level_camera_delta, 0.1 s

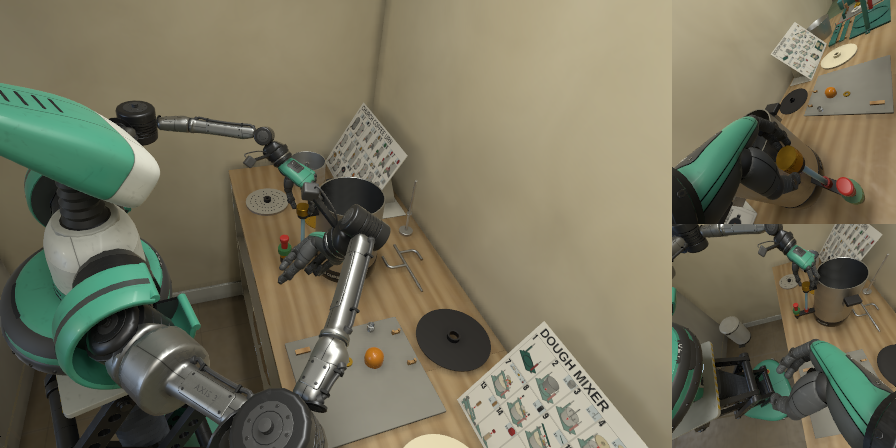R -57 622 597, -67 71 -22, 10 38 92, 29, tips 15 25 124, 24 69 125, 6 69 125, -10 40 66, -21 39 60. L -47 778 1007, 14 99 -8, -87 16 47, 41, tips 17 -19 124, 24 -75 126, 6 -75 126, -10 -43 56, -22 -42 51. Base. Camera 1034, 4 64 77, 100 -6 0

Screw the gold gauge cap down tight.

R501500500500500500501t500499500i500500500m500500500r500500500 L501499498500463499500t498500500i499499500m500500500r500502504l500502504 B500500500
